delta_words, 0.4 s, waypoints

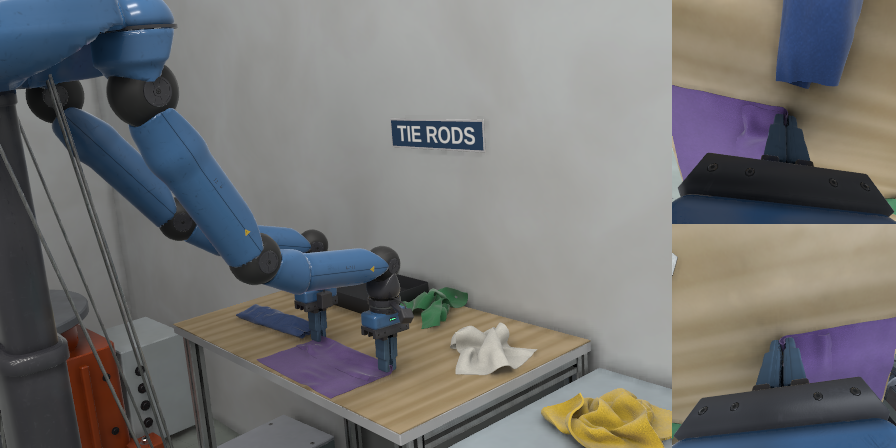R 48 666 1576, -4 100 -3, -79 -4 -61, 8. L -105 665 1788, -3 100 -3, 79 4 61, 5. Base. Camera 1544, -2 22 98, 100 9 0

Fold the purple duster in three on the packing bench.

R left 2 up 22 tipaway 2 tipright 3 close 1 L left 2 up 22 near 1 tipaway 3 tipright 4 close 5 B500500500
